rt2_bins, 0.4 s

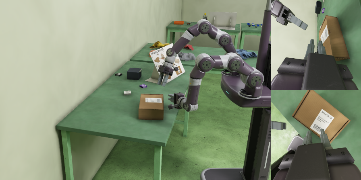R 555 -122 199, 32 29 -90, 68 -73 0, 30. L 503 14 158, 43 -89 -13, -4 13 -99, 14. Base. Camera 751 1855 965, -1 -93 -38, -100 1 0

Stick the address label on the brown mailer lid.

0 127 128 129 128 128 128 174 128 128 128 128 128 128 217 128 128 128
